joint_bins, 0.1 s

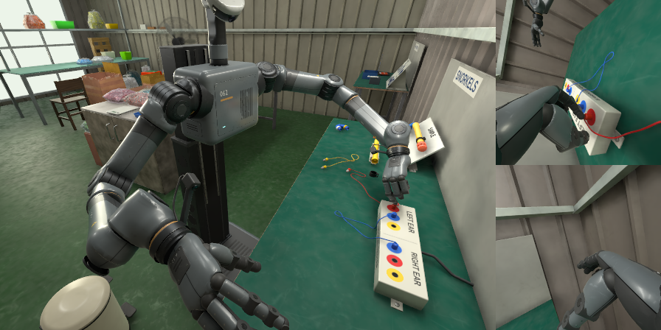R joints -14 45 31 103 -102 35 -155, 553 -456 244, 69 50 -52, 70 -64 32, 96, tips 17 -13 122, 29 106 123, 6 107 125, -18 107 121. L joints 63 59 -82 69 -35 38 60, 673 159 80, 51 -10 -85, 11 99 -5, 11, tips 17 -26 124, 25 -63 124, 6 -44 75, -13 -40 66. Torso joints 632. Base. Camera 651 -610 559, -53 67 -51, 79 62 0

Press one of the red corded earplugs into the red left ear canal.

127 128 129 128 129 128 127 255 128 128 128 128 128 128 128 128 128 128 128 128 131 132 127 133 126 128 132 43 128 128 128 128 127 128 128 128 128 128 128 128 128 128 128 128
